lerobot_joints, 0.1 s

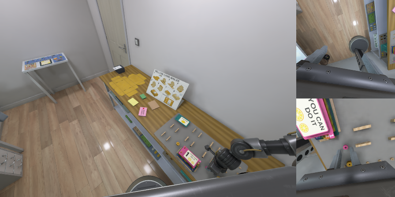R joints 44 71 -110 119 -33 -39 -95, 206 -420 53, 0 0 -100, 55 -83 0, 26. L joints -1 134 11 122 -71 41 134, 349 468 570, 0 0 -100, 0 -100 0, 110. Torso joints 923. Base. Head -7 46. Camera 130 -10 820, 69 -9 -72, -12 -99 0
{"right_j1.pos": 44.0, "right_j2.pos": 71.1, "right_j3.pos": -109.8, "right_j4.pos": 118.8, "right_j5.pos": -32.8, "right_j6.pos": -38.7, "right_j7.pos": -94.7, "right_grip.pos": 24, "left_j1.pos": -0.7, "left_j2.pos": 133.8, "left_j3.pos": 11.5, "left_j4.pos": 121.5, "left_j5.pos": -70.6, "left_j6.pos": 41.2, "left_j7.pos": 133.8, "left_grip.pos": 100, "t1.pos": 923.3, "forward.pos": 0.0, "left.pos": 0.0, "turn_left.pos": 0.0, "pan.pos": -7.1, "tilt.pos": 45.9}

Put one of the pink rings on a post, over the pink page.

{"right_j1.pos": 43.8, "right_j2.pos": 70.9, "right_j3.pos": -109.8, "right_j4.pos": 118.3, "right_j5.pos": -32.5, "right_j6.pos": -38.6, "right_j7.pos": -94.9, "right_grip.pos": 24, "left_j1.pos": -0.9, "left_j2.pos": 133.8, "left_j3.pos": 11.5, "left_j4.pos": 121.4, "left_j5.pos": -70.5, "left_j6.pos": 41.2, "left_j7.pos": 133.8, "left_grip.pos": 100, "t1.pos": 923.2, "forward.pos": 0.0, "left.pos": 0.0, "turn_left.pos": 0.0, "pan.pos": -7.1, "tilt.pos": 45.9}
